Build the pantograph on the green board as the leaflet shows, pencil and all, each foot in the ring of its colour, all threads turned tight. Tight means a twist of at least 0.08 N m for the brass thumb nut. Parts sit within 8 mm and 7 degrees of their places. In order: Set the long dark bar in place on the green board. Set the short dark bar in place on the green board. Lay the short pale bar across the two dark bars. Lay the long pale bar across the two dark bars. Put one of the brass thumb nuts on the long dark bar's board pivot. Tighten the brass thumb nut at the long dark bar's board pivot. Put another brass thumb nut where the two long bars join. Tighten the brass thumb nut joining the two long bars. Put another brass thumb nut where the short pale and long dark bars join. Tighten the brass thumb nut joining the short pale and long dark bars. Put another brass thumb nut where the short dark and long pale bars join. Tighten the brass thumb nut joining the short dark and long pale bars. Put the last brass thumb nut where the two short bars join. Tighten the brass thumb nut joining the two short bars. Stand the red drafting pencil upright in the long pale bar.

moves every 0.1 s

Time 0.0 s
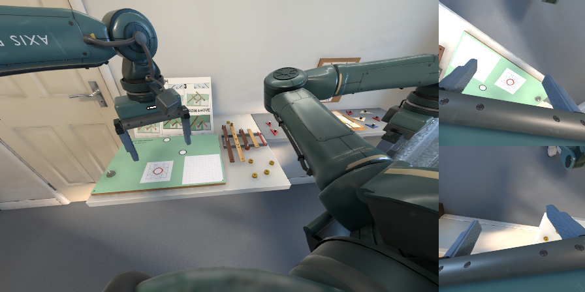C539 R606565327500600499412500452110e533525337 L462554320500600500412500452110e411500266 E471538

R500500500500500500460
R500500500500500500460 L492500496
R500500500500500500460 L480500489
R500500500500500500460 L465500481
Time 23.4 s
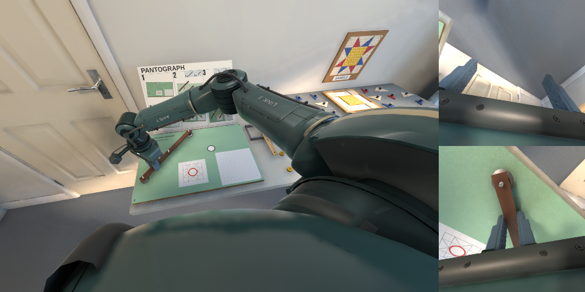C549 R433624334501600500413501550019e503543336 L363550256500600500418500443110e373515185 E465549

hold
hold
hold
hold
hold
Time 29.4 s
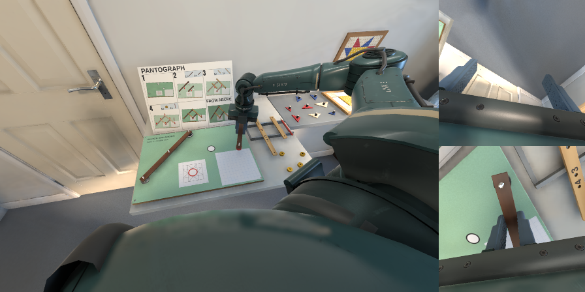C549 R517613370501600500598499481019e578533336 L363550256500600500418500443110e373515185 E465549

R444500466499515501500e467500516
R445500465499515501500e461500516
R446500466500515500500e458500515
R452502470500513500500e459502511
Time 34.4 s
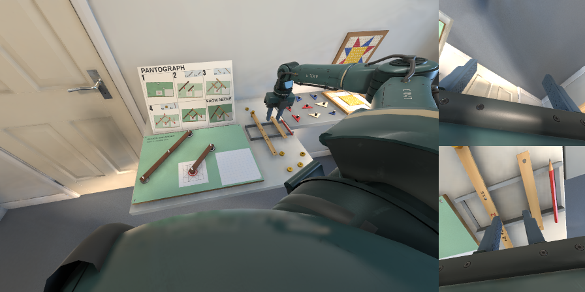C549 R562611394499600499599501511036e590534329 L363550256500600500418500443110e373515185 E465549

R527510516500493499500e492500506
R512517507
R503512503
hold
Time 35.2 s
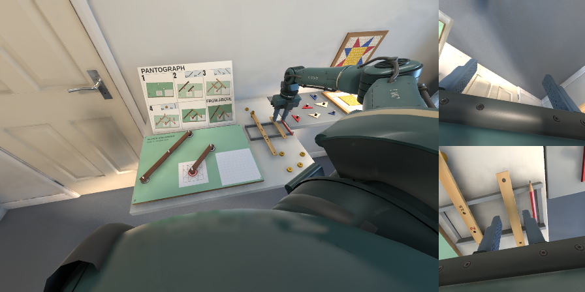C549 R570617399500600499598500518036e586536331 L363550256500600500418500443110e373516185 E465549

R500520500501499500500
R500522500
R500519500
R500511500
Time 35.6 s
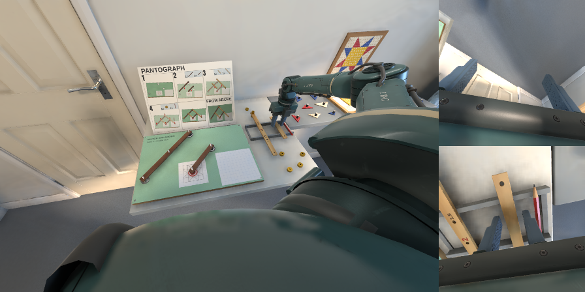C549 R570626399500600500598500518036e584538332 L363550256500600500418500443110e373516185 E465549

R500504500
hold
R500499500500500500464
hold
hold
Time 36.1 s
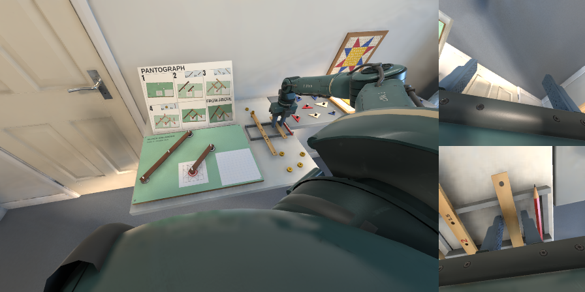C549 R570626399500600500598500518026e584539333 L363550256500600500418500443110e373516185 E465549

hold
hold
hold
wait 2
R499485500
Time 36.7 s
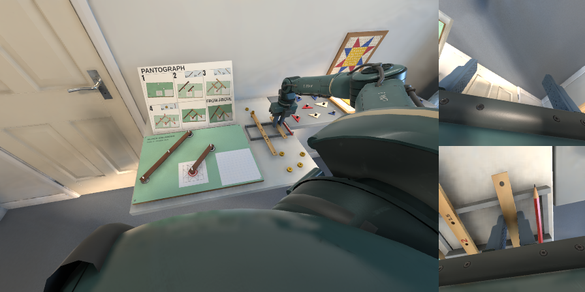C549 R570626399500600500598500518019e584539332 L363550256500600500418500443110e373516185 E465549

R496472498
R480472490499497500500
R462480481499493500500
R450490476500491500500
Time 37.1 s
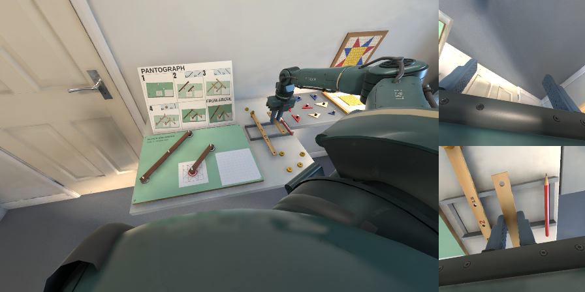C549 R564616396500600500598500522019e588535330 L363550256500600500418500443110e373516185 E465549

R444496473500490500500
R442499472499490500500e491496508
R442500472499490500500e486495511
R441499472500490501500e482497513
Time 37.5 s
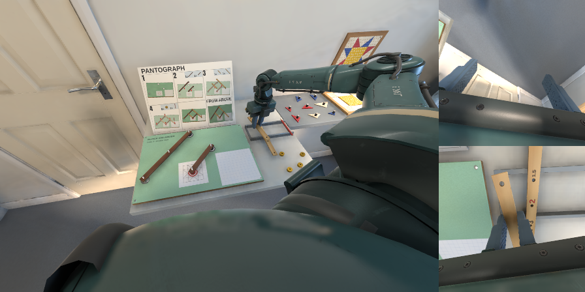C549 R537614383501600499593499538019e585534332 L363550256500600500418500443110e373516185 E465549

R441499472500490501500e479499514
R442499472500490500500e473498515
R442500471500490500500e468499517
R442499472500490500500e465498516
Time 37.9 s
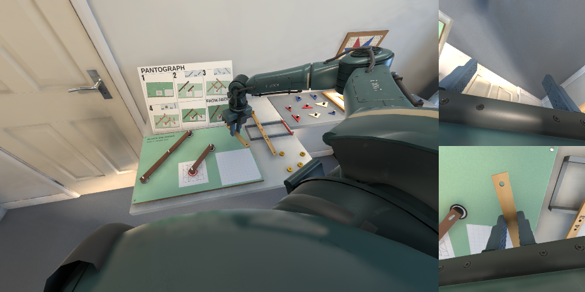C549 R511614370501600500586499551019e573533339 L363550256500600500418500443110e373515185 E465549

R442499472499490500500e459500516
R441499472499490500500e455499514
R442499472500490501500e454499511
R442499472500489501500
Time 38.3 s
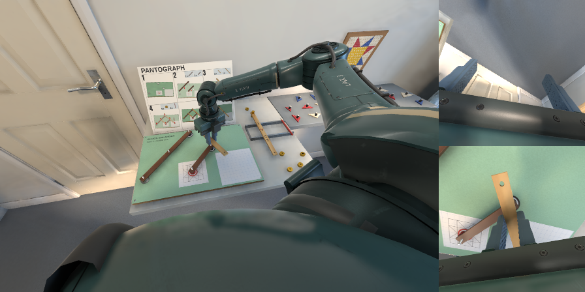C549 R485613358501600500577500564019e554532345 L363550256500600500418500443110e373515185 E465549

R442499472500489500500
R443499473500490500500
R447500474500491501500
R461505481500494501500
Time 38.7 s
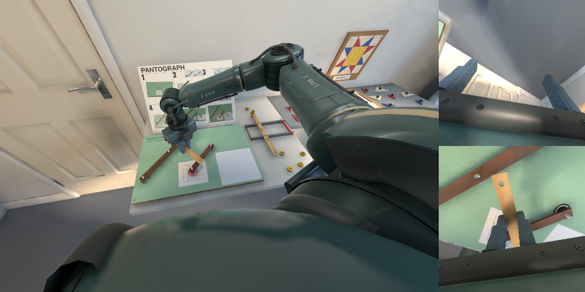C549 R461613346501600499566500575019e531534346 L363549256500600500418500443110e373515185 E465549

R477509489500496500500
R491508496
R498503499
hold
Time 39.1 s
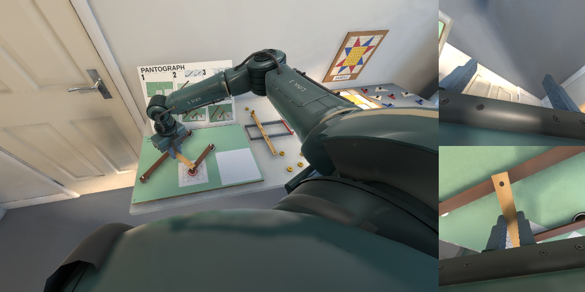C549 R454616343501600499563500577019e524536344 L363549256500600500418500443110e373515185 E465549

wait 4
R501500501
hold
R500500500
hold
hold
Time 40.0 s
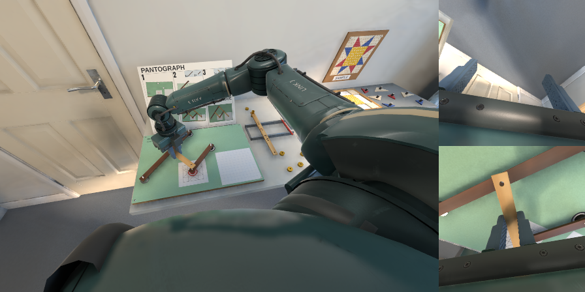C549 R455616343501600499563500577019e525536345 L363549256500600500418500443110e373515185 E465549

R500502500500500501500
R499505500
R500506500
R500504500
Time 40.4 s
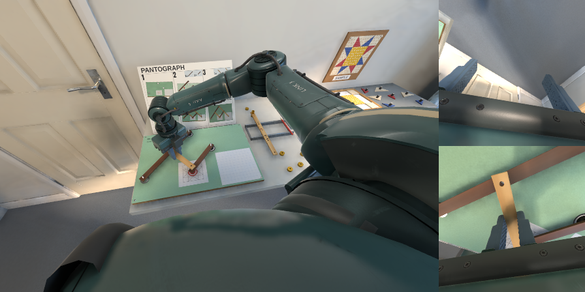C549 R454617343500600499563500577019e525536345 L363549256500600500418500443110e373515185 E465549

R500502500
hold
hold
R500502500
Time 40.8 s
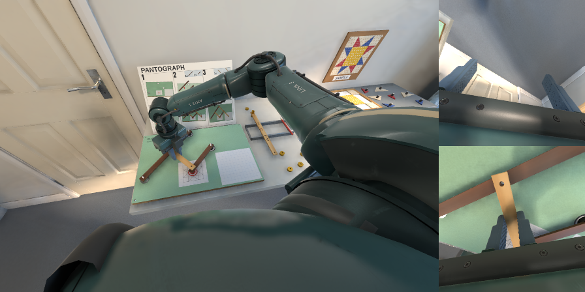C549 R454618343500600499564500577019e525537344 L363549256500600500418500443110e373515185 E465549

R499504500
R499504500
R500503500
R500502500
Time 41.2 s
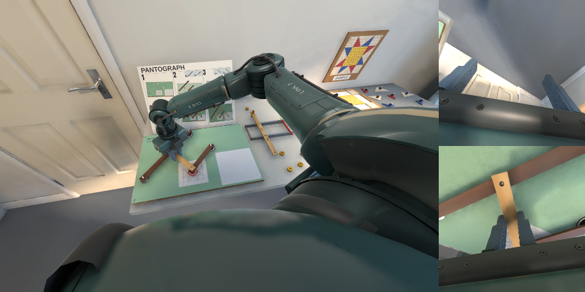C549 R454619343500600499563500577019e524538344 L363549256500600500418500443110e373515185 E465549

hold
hold
R500503500
R500506500
R500507500
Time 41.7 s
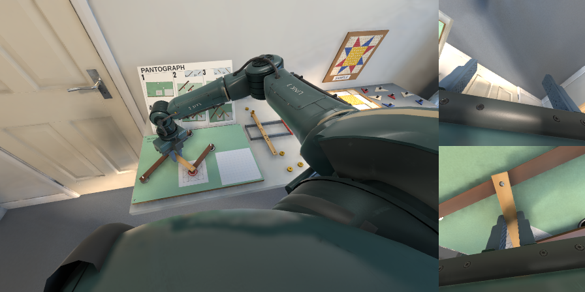C549 R454620343500600499563500577019e524538344 L363549256500600500418500443110e373515185 E465549

R500505500
R500503500
hold
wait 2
R500500500499500500517
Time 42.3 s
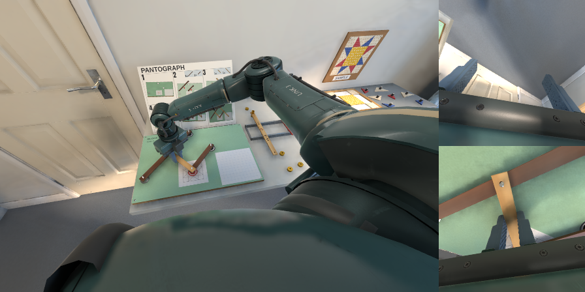C549 R454622343500600500563500577019e524539344 L363549256500600500418500443110e373515185 E465549

hold
hold
hold
hold
hold
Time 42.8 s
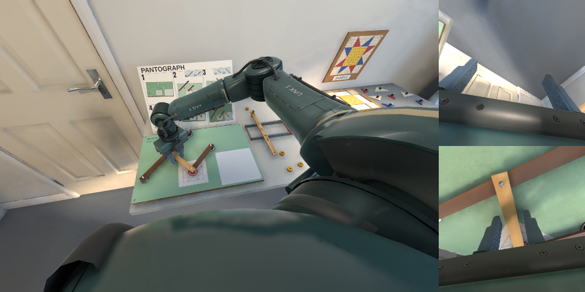C549 R454622343500600499564501577036e524539344 L363549256500600500418500443110e373515185 E465549

R501486500
R504473501501498500500e505482502
R517473505501488500500 Le500499499
R533481508500476500500
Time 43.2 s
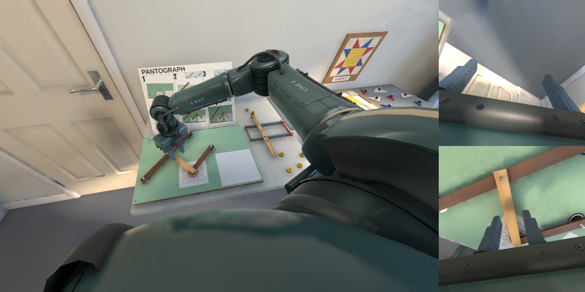C549 R457615344500600500558500582036e528535345 L363551257500600500418500443110e373516185 E465549

R549491512500466499500
R557495514500459499500e554491500
R561500514500457500500e556494496
R560501514499457500500 Le500500500
